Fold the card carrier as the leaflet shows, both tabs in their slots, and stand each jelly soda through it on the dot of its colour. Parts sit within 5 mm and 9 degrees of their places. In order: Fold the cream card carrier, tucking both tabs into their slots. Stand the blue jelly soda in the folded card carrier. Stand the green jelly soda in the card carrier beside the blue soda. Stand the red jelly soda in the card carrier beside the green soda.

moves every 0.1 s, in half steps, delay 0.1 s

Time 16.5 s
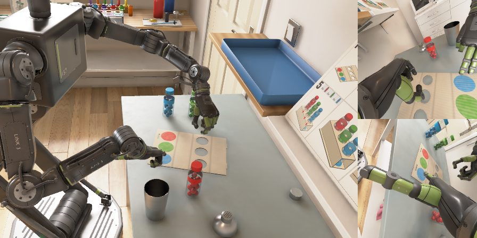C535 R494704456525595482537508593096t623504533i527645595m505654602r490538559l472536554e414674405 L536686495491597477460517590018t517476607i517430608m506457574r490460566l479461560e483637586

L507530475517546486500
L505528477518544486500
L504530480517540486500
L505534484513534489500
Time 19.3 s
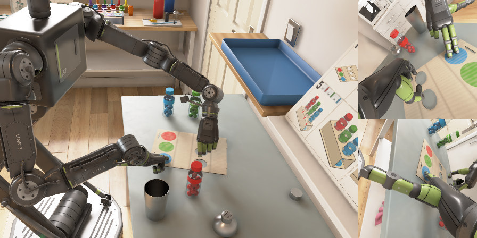C535 R496714459526595484538506592096t623504533i526648591m503657598r490538559l473536554e413677408 L538703488500600501511499599018t517476607i517430608m506457574r490460566l479461560e488640558

R495536491i505498502m504489513e497508511 L501498502
R494532496i507494509m506489514 Le503494501
R494528496i508490513m507489514
Ri509490513m508489514
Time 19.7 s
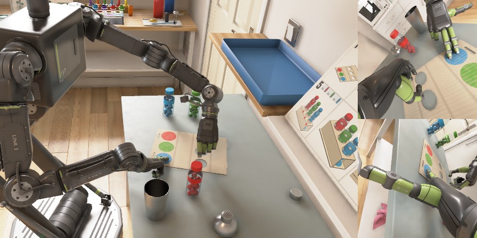C535 R497717458528595488538500593096t623504533i526652584m503661592r490538559l472536554e410677408 L538702488500600501511499599018t517476607i517430608m506457574r490460566l479461560e489640558

Ri509490513
Ri508490513
Ri506490513m503489514 L501500502
R491528497i503490513m501489514 L502506506
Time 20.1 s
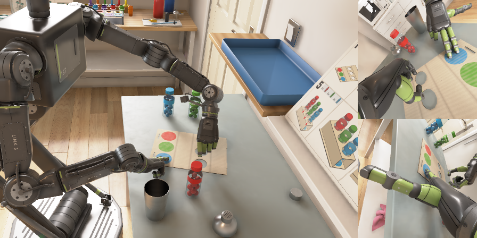C535 R497717458528595489538499592096t623504533i530652585m507660592r490538559l472536554e410677408 L538702488500600501511499599018t517476607i517430608m506457574r490460566l479461560e489639558

R491530497i502490513m499489514 L504514507
R490532495i500491513m497489514 L508526512
R490532495i499491513m496489514 L511536515498498501500
Rm497489514 L511536513
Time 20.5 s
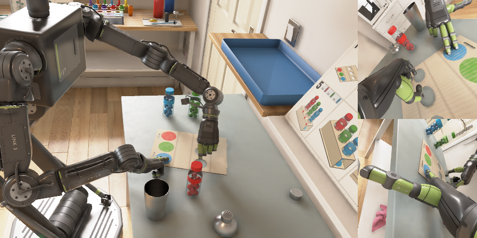C535 R497717458529595490538498593096t623504533i527652585m504660593r490538559l472536554e410677408 L540707490500600500511500599018t517476607i517430608m506457574r490460566l479461560e488641557

Ri503491513m499489514 L507530510
Ri506490513m503489514 L504522507
Ri509490513m506489514 L503516501
Ri510490513m508489514 L502510499
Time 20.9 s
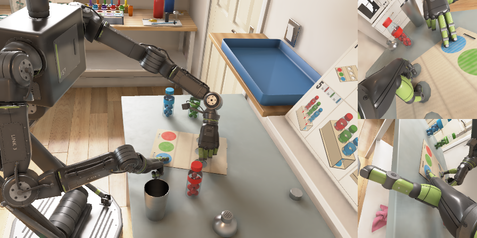C535 R497717459529595490537498593096t623504533i525652585m502660593r490538559l472536554e409677408 L541713491500600500510500599018t517476607i517430608m506457574r490460566l479461560e487643553

Ri510490513m510489514 L501508502
Ri510489513 L501504502
Ri509490513m508489514
Ri507490513m506489514
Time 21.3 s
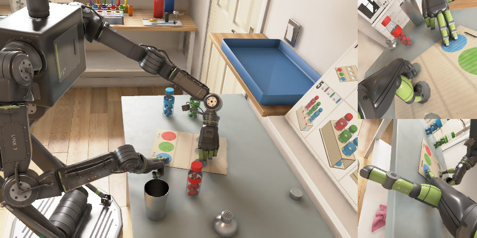C535 R497717458529595490539498592096t623504533i529651585m506660593r490538559l473536554e410677408 L541714491500600500510500599018t517476606i517430607m506457574r490460566l479461560e487644552

Ri505490513m503489514
Ri502490513m501489514 Lt501495500i500504501
Ri501491513m498489514
Ri499491513m497489514 Li500505500
Rm497489514 Li500505500
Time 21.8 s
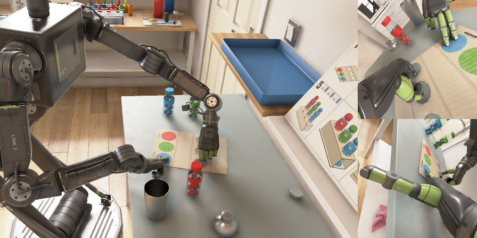C535 R497717458529595490538498592096t623504533i528651586m505660593r490538559l472536554e409677408 L541714491500600500510500599013t517473606i517433608m506457574r490460566l479461560e487644552

Rm499489514 Lt500499500i500505500
Ri505491513m501489514 Lt500498500i500505500
Ri508490513m504489514 Lt500497500i500499500
Ri510490513m507489514 Lt500497500i500499500
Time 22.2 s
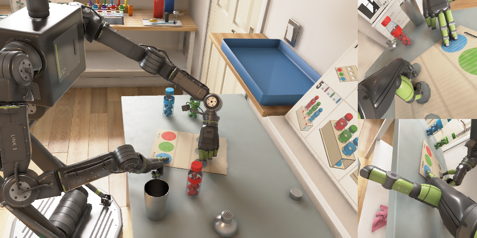C535 R496717459529595490537498593096t623504533i525651586m502660593r490538559l472536554e409677408 L541714491500600500510500599008t517470606i518437608m506457574r490460566l479461560e487644552

Ri510490513m509489514 Lt500497500
Ri510490513m509489514 Lt500497500
Rm508489514 Lt500497500
Rm506489514
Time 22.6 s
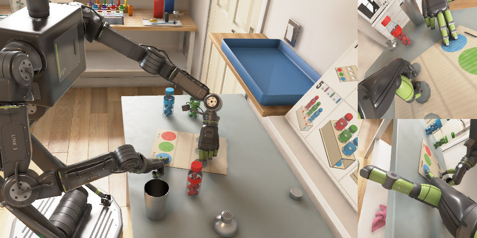C535 R497717458529595490538498592096t623504533i529651586m506660593r490538559l472536554e410677408 L541714491500600500510500599005t517467606i518436607m506457574r490460566l479461560e487644552

Ri506490513m504489514 Lt500499499i500503499m500500499r500500499
Ri504490513m502489513 Li500504499m500500498r500499498l500500499
Ri502490513m500489513 Lt501499499m500500497l500500498
Ri500491513m498491512 Lt501497499i501504499r500499498
Ri500490513m497493510 Lt501496498i501505498m500500498r500500498l501500498
Ri500490513m498494508 Lt501495498m500500498r500500498
Ri502490513m500493509 Li501506498r500500498l500499498
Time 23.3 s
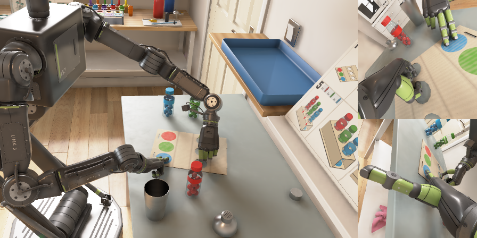C535 R497717459529595491538498593096t623504533i526651587m503659594r490538559l472536554e409677408 L541714491500600500510500599005t518467606i518437607m506457571r490459564l479461558e487644552

Ri505490513m503494508 L499500504501500497500t501494498m500500498
Ri508490513m506495508 L499498504501500496500t501493497i501507497
Ri510490513m508495507 L499494504500500494500i501508497r500500499
Ri510490513m509495507 L499488503499500492500t501492496m500500499l501500499
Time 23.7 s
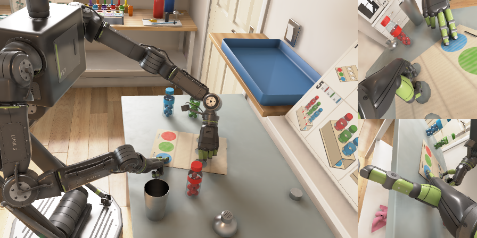C535 R497717459529595490537498593096t623504533i526651586m503660594r490538559l472536554e409677408 L541714491502600500510500599005t518466606i518437607m506457569r490459562l478460556e487644554

Ri510490513m508491512 L499482503497500484500i502509496r500499499
Rm507489514 L497480503497500478500t501490495i502510495r500499499e499494557
Ri507490513m504490514 L495476504498500473500m500500499r500499499l500500499
Ri505490513m502489514 L493472504496500468500t501489494i502511495r500500499
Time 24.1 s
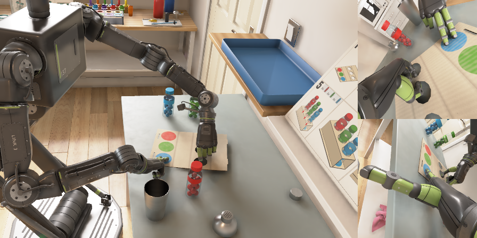C535 R497717458529595490539498592096t623504533i530652585m507661592r490538559l472536554e410677408 L541711491513599499510500599005t518467606i518437608m506457568r490459561l479460555e486644563

Ri502491513m499489514 L489470506495500464500
Ri501491513m497489514 L487470504497500463500t501488493i502512494m500499499r499500499
Ri499491513m496489514 L484470503497500465500t500487493i501513493l500499499
Rm497489514 L484472501495500464500t501486492m500499499r500499499
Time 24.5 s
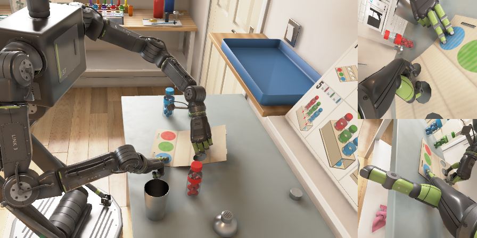C535 R497717458529595490538498592096t623504533i528652585m505661592r490538559l472536554e410677408 L540705492538592497510499600005t518467607i519437608m506456567r490459560l479460554e485642576

Ri502491513 L482474502495500464500i502514492m500500499
Ri505490513m501489514 L482474502497500463500t502485491i503515492r500500499
Ri508490513m504489514 L480478502497500463500
Ri510490513m507489514 L480480502497500463500t502484490i503516491m500500499r500500499l500500499
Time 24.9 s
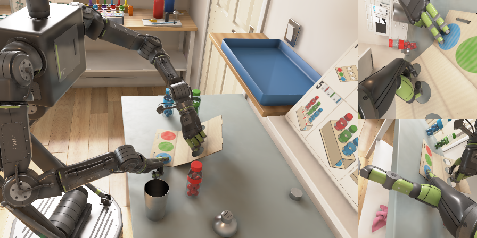C535 R497717459529595490537498593096t623504533i525652585m502661592r490538559l472536554e409677408 L537699492561579494510500600005t518467607i518437608m506456566r490458559l478459553e480644585

Ri510490513m508489514 L478480503497500463500
Ri510490513m508489514 L478482503497500463500t502482490i504517490m500500499r500499499
Rm507489514 L476484504497500463500
Rm505489514 L478486503498498467500t502481489i504518489m500500499r500499499
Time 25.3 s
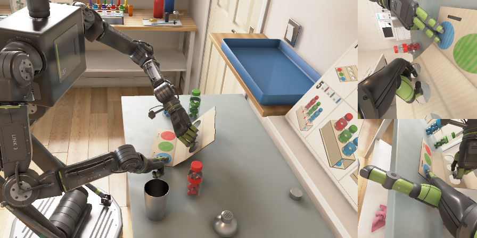C535 R497717458529595490538498593096t623504533i528652585m505661592r490538559l472536554e410677408 L533695492578562492510500599005t518467607i518437608m506456565r490458558l478459552e471655589

R490530495i506490513m503489514 L486490502498498480500
Ri504490513m501489514 Lt502480488i504519488m500499499r500500499l500499499
Ri502491513m499489514 L511504501501500510500
Ri501491513m497489514 L521510500504500526500
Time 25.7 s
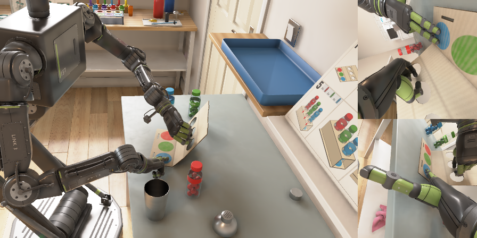C535 R497717458529595490539498592096t623504533i529652585m506661592r490538559l472536554e410677408 L530691492589545491510500600005t517467607i518437608m506455564r490457557l478459552e463662590

Ri500491513m497489514 L523516499505500534500
Rm498489514 L522516497503500537500
Ri504491513m500489514 L520518498503502537500
Ri506490513m503489514 L518516498502502533500
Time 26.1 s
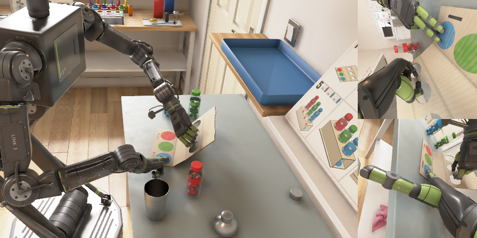C535 R497717459529595490538498593096t623504533i525652585m502661592r490538559l473536554e410677408 L534695492576564493509500600006t518467607i519437608m506455564r490457557l478458551e473652588

Ri509490513m505489514 L514512498502500525500
Ri510490513m507489514 L510508499501500516500e523472486
Ri510490513m508489514 L506504498501500508500e513482494
Ri509490513m507489514 L502500499
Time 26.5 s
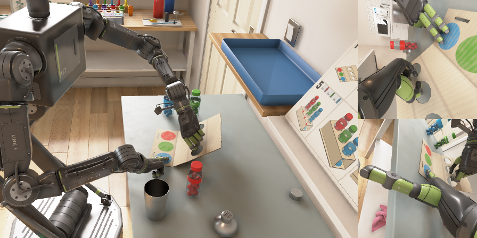C535 R497717459529595490538498593096t623504533i527652585m504661592r490538559l472536554e410677408 L537698492563578494510500600006t518467607i519437608m506455564r490457557l478458551e480643585

hold
Ri507490513m504489514
Ri505490513m502489514 Lt501483490i502516491m500500499r500500499
Ri503490513m500489514 Lt501486495i501513497m500502503r499500500
Ri502491513m498489514 Lt502500509i499497512m500502522r500505511l502504504
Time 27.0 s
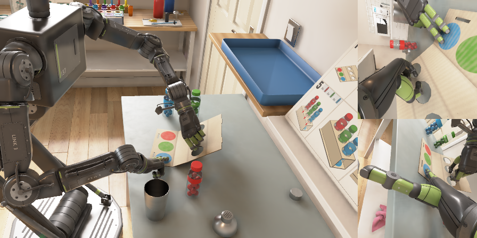C535 R497717458529595490539498592096t623504533i530652585m506661592r490538559l473536554e410677408 L537699492562578494510500600006t518467607i518437608m506455563r490457556l478458551e481642585

Ri501491513m497489514 Lt499522518i499474518m498485549r499499541l504507524
Ri501491513m497489514 Lt496540514i500460513m498453555r496461564l501489549
Rm499489514 Lt498539507i501465503m497437538r495435552l494450551
Ri505490513m501489514 Lt499525499i505481498m500452514r498437523l491432527
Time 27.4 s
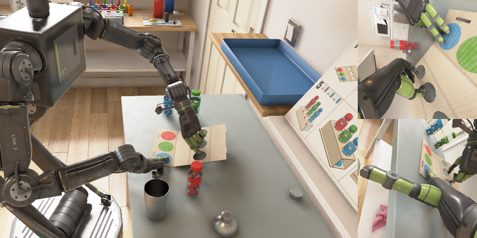C535 R497717459529595490538498593096t623504533i526652585m503661592r490538559l472536554e410677408 L537698492562578494510500600043t517486625i516414627m504443612r489457599l481466577e481642585

Ri507490513m504489514 Lt500511498r501466501l495452504
Ri510490513m506489514 Lt499505498i503497499m501493499r502488498l497478493
Ri510490513m508489514 Ll499492496
Ri510490513m508489514 L498498501t500490501i500509501m500509500r500509500l499502501
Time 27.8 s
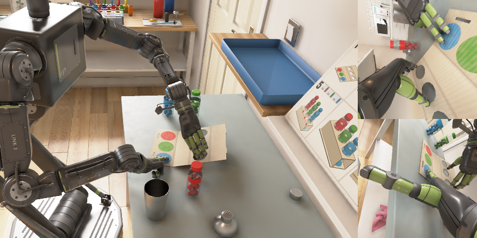C535 R497717459529595490537498593096t623504533i526652585m503661592r490538559l472536554e410677408 L537698492562578494510500600096t516511624i521396625m504395626r487395622l473402606e481642585

L492490502500498500500t500491501i500511500m500512500r500512500l500508504
Rm505489514 L489480504497494503500t500491501m500512500r500511500
Ri505490513m503489514 L489474504492486507500t500494500m500505500r500504500l500502501
Ri504490513m500489514 L491474505487474511500m500503500r500503500l500502501
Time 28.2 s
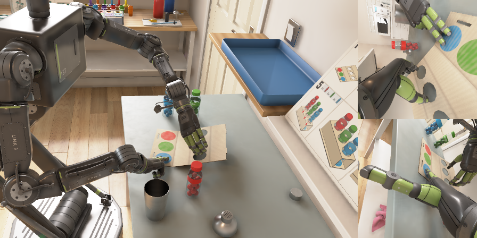C535 R497717458529595490539498592096t623504533i530652584m507661592r490538559l473536554e410677408 L536696492562579494508501600080t515502624i521409626m504405625r488405622l472405607e480643586

Ri502491513m499489514 L497478505480462517500t500494500i500501500m500502500
Ri501491513m497489514 L506484504477454520500t500499500i500500501m500501500
Ri501491513m497489514 L514488504475450521500i500500501
Rm498489514 L516490505473448521500i500499500
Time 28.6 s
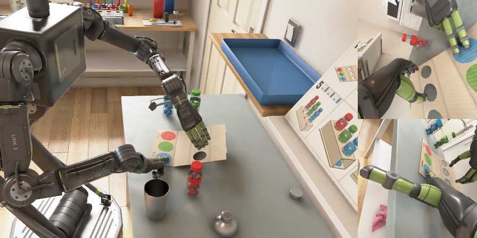C535 R497717459529595490538498592096t623504533i527652584m504661592r490538559l472536554e410677408 L534692493553585498481514597073t515496624i521409626m504408625r488408622l472407608e476649587

Rm500489514 L517492507471448522500i500500499
Ri506490513m503489514 L516494505471448522500
Ri509490513m505489514 L519494507473446521500
Ri510490513m507489514 L519494507474446523500
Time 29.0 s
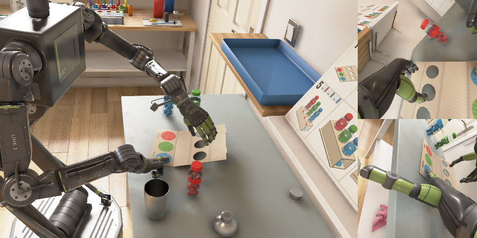C535 R497717459529595490537499593096t623504533i525652585m502661592r490538559l473536554e410677408 L537690494539592498443526578074t515498624i521408625m504408625r488408622l472407608e472658582

Ri510490513m508489514 L517494507474446523500
Ri510490513m508489514 L517494507473448521500e493520466
Ri508490513m507489514 L519492507474450523500
Rm505489514 L527494506477452526500
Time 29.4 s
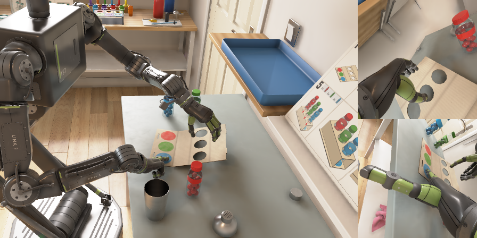C535 R497717458529595490538498592096t623504533i529652584m506661592r490538559l472536554e410677408 L540689495525597491413526543074t515498624i521408625m504408625r488408622l472407608e469664575

Ri505490513m502489514 L541498504485460530500
Ri503491513m500489514 L553502502490472533500
Ri501491513m498489514 L556510499495484531500
Ri500491513m497489514 L549520497498492526500
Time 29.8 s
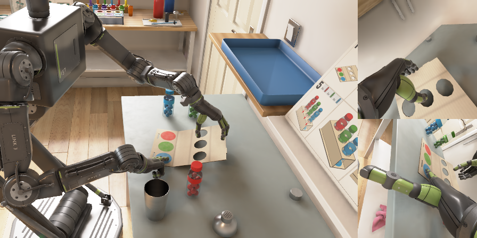C535 R497717458528595490539498592096t623504533i529652584m506661592r490538559l472536554e410677408 L548689496506598484401508512074t515498624i521408625m504408625r488408622l472407608e474662564

Ri500491513m497489514 L531526498499496517500
Ri502491513 L515526500501498510500
Ri504491513m501489514 L507522502501500504500
Ri507490513m503489514 L503514501
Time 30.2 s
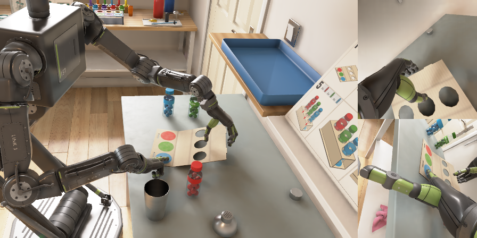C535 R497717459529595490537498593096t623504533i525652584m502661591r490538559l472536554e410677408 L555694495492598483401493508074t515498624i521408625m504408625r488408622l472407608e478657557

Ri510490513m506489514
Rm508489514 L500502500
Ri510490513m509489514
Ri509490513
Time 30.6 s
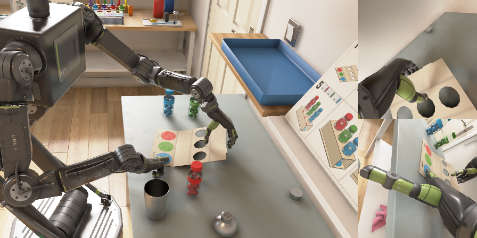C535 R497717459529595490538498593096t623504533i528652584m504661592r490538559l472536554e410677408 L555696495492598483401493508074t515498624i521408625m504408625r488408622l472407608e478657556

Rm506489514
Ri506490513m503489514
Ri504490513m501489514 L501500502
Ri502491513m499489514
Ri500491513m497489514 L501500502
Ri500491513m496489514
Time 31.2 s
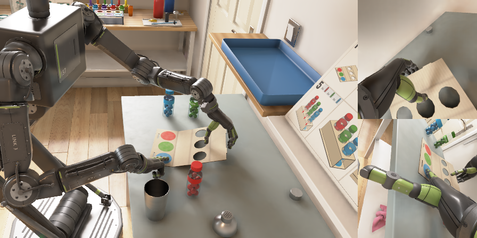C535 R497717458528595490538498592096t623504533i528652584m505661591r490538559l472536554e410677408 L555696495492598483401493508074t515498624i521408625m504408625r488408622l472407608e478657556

Ri501491513m497489514
Ri503491513m499489514 Lt500496500i500505500m500504500r500503500l501503501
Ri506490513m502489514 L497502503t500494500i500506500m500505500r500504500l501505501
Ri508490513m505489514 L491504505i500506500m500505500r500504500
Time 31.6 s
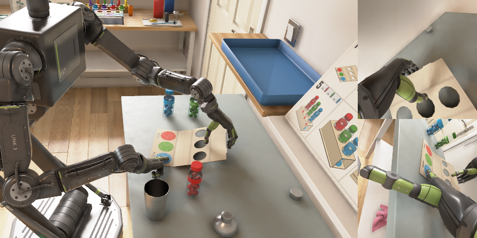C535 R497717459529595490537499593096t623504533i525652584m501661591r490538559l472536554e410677408 L555696495492598483401493508070t515496624i521411625m504410625r488409622l472408608e478657556

Ri510490513m507489514 L489502504t499495500i500506500m500505500r500504500l500506500
Ri510490513m509489514 L490494501501500502500t499495500i500506500m500505500r500504500l500506500
Ri510490513m509489514 L490486501t500495500i500506500m500505500r500505500l500501500
L490478501499500504500t500496500i500505500m500505500r500505500
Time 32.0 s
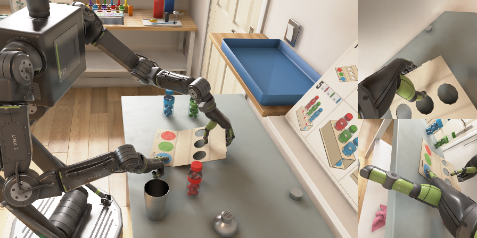C535 R497717458529595490538498592096t623504533i529652584m506661591r490538559l472536554e410677408 L553696496491598484401493508057t515489624i521418625m504416625r488414622l473414608e477659557

Ri507490513m505489514 L488476502499500504500t500496500i500500501m500505500r500505500
Ri504490513m502489514 L489474504499500504500t500496500i500499500m500505500r500505500
Ri502491513m499489514 L486474502499500504500t500496500m500505500r500505500
Ri500491513m497489514 L484472503502500506500t500496500m500505500r500505500
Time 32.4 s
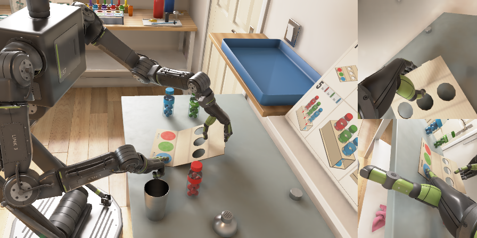C535 R497717458528595490539498592096t623504533i530652584m507661591r490538559l472536554e410677408 L550691496488598483401490508049t515485624i521418625m504423625r488421622l473413609e478658558

Ri499491513m496489514 L482470504502500506500t500496500m500505500r500505500
Ri499491513m496489514 L480472502500500506500m500505500r500505500
Ri501491513m498489514 L480476502500500506500t500497500m500505500r500505500
Ri504491513m501489514 L478476503500500506500t500497500m500505500r499500500
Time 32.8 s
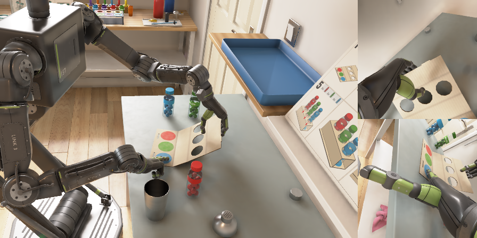C535 R497717459529595490538499593096t623504533i525652584m502661591r490538559l472536554e410677408 L547685496485598484401486508043t515481624i521418625m504428625r488425622l473413609e479657559

Ri508490513m504489514 L476478504t500497500m499505500r500499500
Ri510490513m507489514 L473478502t500501500m499500500r500501500l500502501e500498513
Ri510490513m509489514 L472478503t500496499i500504500m500501499
Ri510490513m510489514 L470478503t501487497i500509500m500503498r500503499
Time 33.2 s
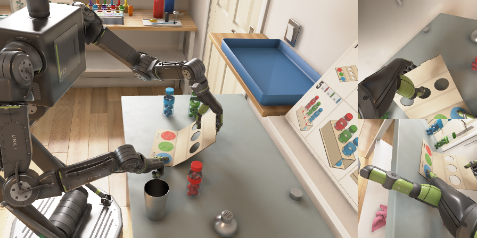C535 R497717459529595490537498593096t623504533i527652584m504661592r490538559l472536554e410677408 L541680497483597484402484508039t515479624i521418625m504431626r488427622l473413609e479656561

L468482504500498500500t502477494i500513499m501507498r500504499
L468484504499498498500t502477493i500512498m500507498r500504499
Ri505490513m504489514 L472486503499500496500t501482494i500511498m500510498
Ri503490513m501489514 L476488504499500496500i500508498m500510498r500502500
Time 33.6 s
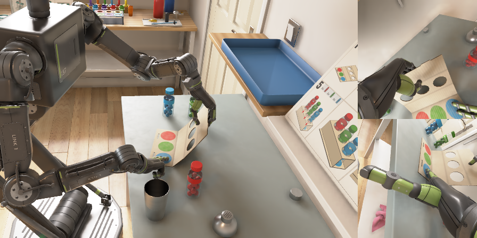C535 R497717458528595490539498592096t623504533i530652584m507661591r490538559l472536554e410677408 L534676497484597484401485507007t517456618i521433624m504435624r488431621l473414610e477658563

Ri501491513m498489514 L478490503501500496500t500494499i500507499m500510498r500502500
Ri499491513m496489514 L480492502500500494500t500495499i500505499m501509498
Ri499491513m496489514 L478494503t501494498i500505499m501509498r500502500
L478496503499500496500t501493497i500506499m501510497r500502500
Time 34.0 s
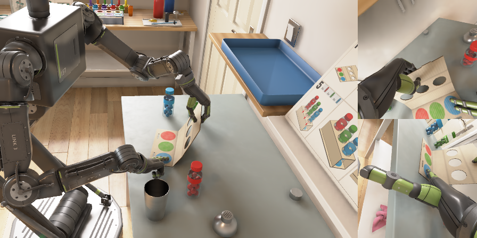C535 R497717459528595490538498593096t623504533i526652584m503661591r490538559l473536554e410677408 L529673497488598483401490507000t517451618i521438623m504439625r488433621l473414610e476659565

Ri503491513m500489514 L486498502t501492497m500511497
Ri506490513m503489514 Lr500502500
Ri509490513m506489514 Lt501490496m500511496
Ri510490513m509489514 Li499506498m500512496r500502500
